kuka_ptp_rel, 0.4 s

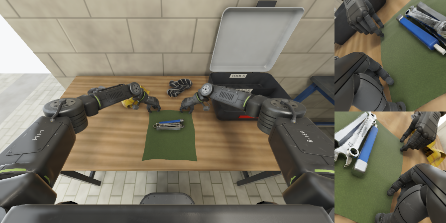R joints 71 28 -98 59 122 -46 -69, 585 -113 13, 1 0 -100, 17 99 0, 20, tips 12 17 105, 13 62 105, 5 37 62, -8 34 56, -18 33 50. L joints 70 23 -96 55 119 -47 -66, 592 78 13, 0 0 -100, -18 98 0, 20, tips 12 -16 104, 13 -61 105, 6 -37 63, -8 -34 56, -18 -33 50. Torso joints 761. Base. Head 0 52. Camera 128 0 604, 61 0 -79, 0 -100 0

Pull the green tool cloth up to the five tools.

R: PTP_REL {A1 0.09, A2 -0.16, A3 -0.04, A4 0.07, A5 -0.13, A6 0.09, A7 0.28}
R: GRIP(0.0)
R: SET_thumb({thumb_x 1.7, thumb_y 23.0, thumb_z -6.3})
R: SET_index({index_x 2.7, index_y -20.1, index_z -5.1})
R: SET_middle({middle_x 0.1, middle_y 0.7, middle_z -3.1})
R: SET_ring({ring_x 0.3, ring_y -0.5, ring_z -2.1})
R: SET_little({little_x -0.2, little_y -0.1, little_z -1.5})
L: PTP_REL {A1 0.02, A2 -0.07, A3 -0.06, A4 0.18, A5 -0.13, A6 0.16, A7 0.25}
L: GRIP(0.0)
L: SET_thumb({thumb_x 2.5, thumb_y -24.9, thumb_z -7.6})
L: SET_index({index_x 3.7, index_y 25.1, index_z -7.9})
L: SET_middle({middle_x 0.0, middle_y 0.0, middle_z -1.7})
L: SET_ring({ring_x 0.1, ring_y 0.0, ring_z -1.6})
L: SET_little({little_x -0.4, little_y 0.0, little_z -1.9})
